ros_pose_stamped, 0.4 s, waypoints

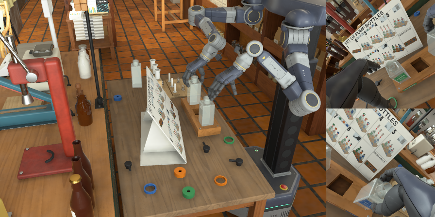R 469 15 141, 0 -1 -100, 100 1 0, 53, tips 15 12 124, 24 80 125, 6 80 125, -11 43 56, -22 42 51. L 411 252 197, 0 0 -100, -100 0 0, 96, tips 15 12 123, 21 -106 124, 4 -106 125, -13 -107 122, -28 -104 102. Base. Camera 905 1378 861, -17 -84 -52, -98 21 -2
right_pose: {position: {x: 0.4692, y: 0.0152, z: 0.1409}, orientation: {x: 0.704, y: 0.710, z: -0.001, w: 0.003}}
right_gripper: {position: 0.0534}
right_thumb: {thumb_x: 0.0149, thumb_y: 0.0115, thumb_z: 0.1245}
right_index: {index_x: 0.0238, index_y: 0.0799, index_z: 0.1251}
right_middle: {middle_x: 0.0058, middle_y: 0.0799, middle_z: 0.1254}
right_ring: {ring_x: -0.0105, ring_y: 0.0430, ring_z: 0.0561}
right_little: {little_x: -0.0221, little_y: 0.0418, little_z: 0.0505}
left_pose: {position: {x: 0.4112, y: 0.2523, z: 0.1967}, orientation: {x: 0.707, y: -0.707, z: 0.000, w: 0.002}}
left_gripper: {position: 0.0960}
left_thumb: {thumb_x: 0.0150, thumb_y: 0.0120, thumb_z: 0.1231}
left_index: {index_x: 0.0211, index_y: -0.1057, index_z: 0.1242}
left_middle: {middle_x: 0.0040, middle_y: -0.1062, middle_z: 0.1253}
left_ring: {ring_x: -0.0125, ring_y: -0.1069, ring_z: 0.1215}
left_little: {little_x: -0.0281, little_y: -0.1044, little_z: 0.1022}
base: {forward: 0.0000, left: 0.0000, turn_left: 0.000}

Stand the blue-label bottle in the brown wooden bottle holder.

right_pose: {position: {x: 0.4689, y: 0.0151, z: 0.1311}, orientation: {x: 0.704, y: 0.710, z: -0.001, w: 0.004}}
right_gripper: {position: 0.0384}
right_thumb: {thumb_x: 0.0158, thumb_y: 0.0254, thumb_z: 0.1234}
right_index: {index_x: 0.0235, index_y: 0.0737, index_z: 0.1244}
right_middle: {middle_x: 0.0055, middle_y: 0.0737, middle_z: 0.1242}
right_ring: {ring_x: -0.0108, ring_y: 0.0433, ring_z: 0.0560}
right_little: {little_x: -0.0215, little_y: 0.0414, little_z: 0.0509}
left_pose: {position: {x: 0.4111, y: 0.2524, z: 0.1966}, orientation: {x: 0.707, y: -0.707, z: 0.000, w: 0.001}}
base: {forward: 0.0001, left: -0.0001, turn_left: 0.000}
